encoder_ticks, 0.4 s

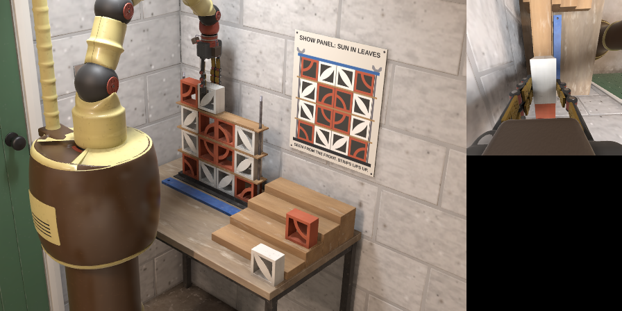R joints -20 27 27 73 0 53 105, 661 224 439, -1 -1 -100, -100 -8 1, 48. Torso joints 410. Base. Camera -917 -1638 1255, 61 67 -41, 74 -67 1
1826,2357,2354,2879,2046,2651,3246,48,410,0,0,2048

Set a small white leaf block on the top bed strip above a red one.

1826,2359,2358,2881,2049,2639,3245,38,410,0,0,2048
